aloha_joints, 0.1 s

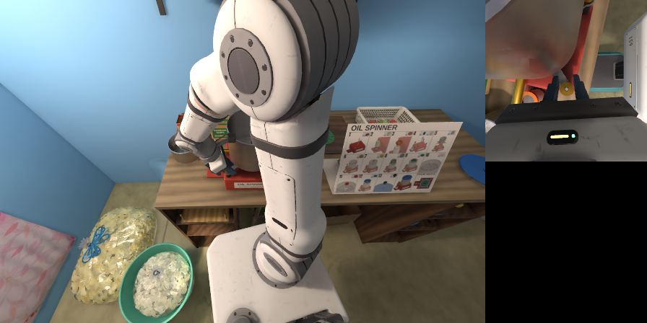R joints -32 10 134 -31 54 -39, 374 81 147, 4 -47 -88, -100 -7 -1, 28. Torso joints 505. Base. Camera -4 131 689, 59 -14 -80, -24 -97 0
[-0.551, 0.183, 2.333, -0.548, 0.939, -0.686, 0.25, 0.505, 0.000, 0.000, 0.000]

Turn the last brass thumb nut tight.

[-0.584, 0.213, 2.293, -0.529, 0.966, -0.673, 0.25, 0.505, 0.000, 0.000, 0.000]
